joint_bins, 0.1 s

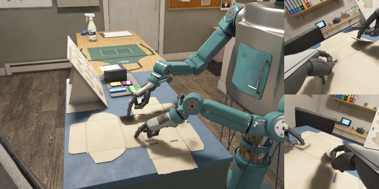R joints 33 17 -33 91 22 -58 44, 572 -86 878, 9 42 -90, 100 -5 8, 0, tips 33 78 94, 29 110 121, 5 40 64. L joints 34 13 -36 87 14 -60 44, 573 71 858, 9 -31 -95, -100 -2 -8, 0, tips 33 -78 94, 28 -111 121, 5 -41 64. Torso joints 341. Base. Camera 808 801 1430, -23 -86 -45, -97 26 0

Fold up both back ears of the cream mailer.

128 128 128 128 128 128 128 0 128 128 128 128 128 128 128 128 128 128 128 128 128 128 128 128 0 128 128 128 128 128 128 128 128 128 128 128 128 128
